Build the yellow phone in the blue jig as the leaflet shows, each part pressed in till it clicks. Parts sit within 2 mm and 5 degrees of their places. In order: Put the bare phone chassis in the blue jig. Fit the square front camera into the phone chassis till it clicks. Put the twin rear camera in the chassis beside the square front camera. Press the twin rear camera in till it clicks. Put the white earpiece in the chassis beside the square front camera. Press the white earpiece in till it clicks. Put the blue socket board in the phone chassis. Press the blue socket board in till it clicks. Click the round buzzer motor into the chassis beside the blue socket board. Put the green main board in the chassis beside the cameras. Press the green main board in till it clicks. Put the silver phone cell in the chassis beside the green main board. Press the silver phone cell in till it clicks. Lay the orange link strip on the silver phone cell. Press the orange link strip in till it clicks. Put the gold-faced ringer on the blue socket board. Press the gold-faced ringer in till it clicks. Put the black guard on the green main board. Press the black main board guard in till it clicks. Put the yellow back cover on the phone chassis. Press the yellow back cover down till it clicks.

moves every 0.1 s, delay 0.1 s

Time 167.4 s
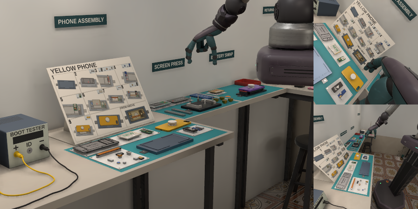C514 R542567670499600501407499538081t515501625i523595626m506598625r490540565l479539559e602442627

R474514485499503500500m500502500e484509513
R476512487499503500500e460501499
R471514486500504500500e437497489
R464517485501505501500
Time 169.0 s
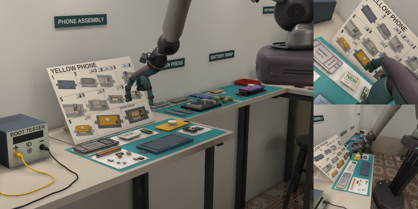C514 R484599645499600501420499560087t515496624i523597626m506598625r490540566l479539560e529470595

R442537475501507500500e472557454
R443538475500507501500e477558464
R445539476500507501500
R450539478500507501500
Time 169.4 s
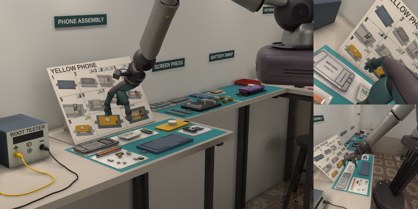C514 R465610637500600501425499566087t515496624i523597626m506598625r490540566l479539560e519487580

R457538482501506501500
R468534486501505501500e492541502
R478528491e494534505
R488519495
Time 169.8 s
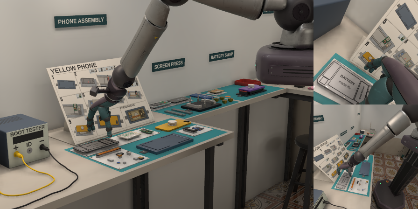C514 R450623631499600501429499571087t515496624i523597626m506598625r490540566l479539560e515503577

hold
hold
hold
hold
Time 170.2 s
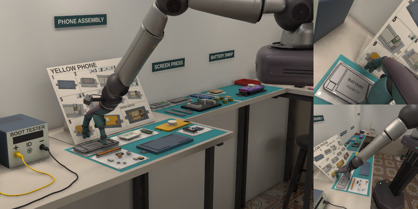C514 R447628629499600502430498572087t515496624i523597626m506598625r490540566l479539560e515508578

hold
hold
R502499501
R502498502
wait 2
R502499501
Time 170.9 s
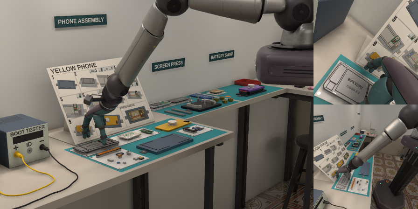C514 R447627630499600502430498572087t515496624i523597626m506598625r490540566l479539560e515508578

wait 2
R503506498
R504512497
R504516496
R503514497
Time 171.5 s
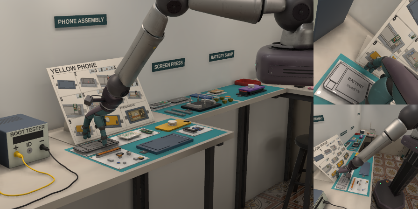C514 R448629629499600502430498572087t515496624i523597626m506598625r490540566l479539560e515509577

R502509498
R502505500
hold
hold
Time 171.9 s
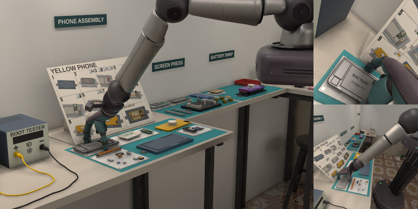C514 R448633628499600502430498572087t515496624i523597626m506598625r490540566l479539560e514513576

hold
Rt500505500i500497499m500495500
hold
Rt500506500i500497500m500495500
Rt500507500i500495500m500499500
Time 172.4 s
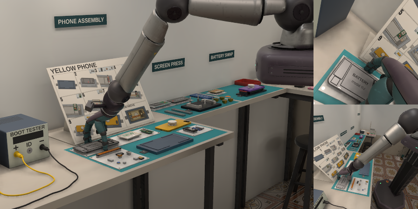C514 R448633628499600502430498572082t515497624i523594625m506594625r490540566l479539560e514513576

Rt500507500i500494500
Rt500507501
Rt500507501i501500500
hold
Rt500503500i500498500m500499500
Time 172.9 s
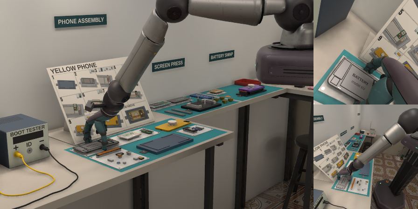C514 R448633628499600502430498572075t515502624i524591625m506594625r490540566l479539560e514513577

Rt501507500i499495500m500496500r500500498l500500498
Rt501510500i499494500m500495500r500500497l501500497
hold
Rr500500497l501501497
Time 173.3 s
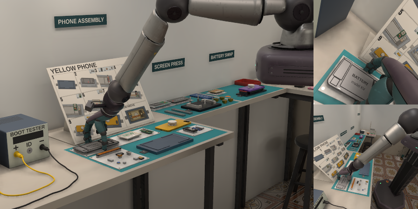C514 R448633628499600502430498572075t515502624i523589625m506594625r490540564l479539558e514513576

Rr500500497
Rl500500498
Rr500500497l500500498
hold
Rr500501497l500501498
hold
